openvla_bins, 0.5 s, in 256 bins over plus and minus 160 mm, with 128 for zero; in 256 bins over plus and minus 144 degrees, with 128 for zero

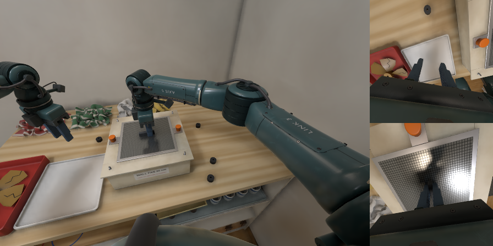R -137 35 577, 0 76 65, 23 63 -74, 9. L -413 42 496, 0 76 65, 95 20 -23, 42. Base. Camera 533, 0 -76 -65

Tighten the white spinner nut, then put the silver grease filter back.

128 130 130 128 128 128 79 128 128 128 128 128 128 97 128 128 128
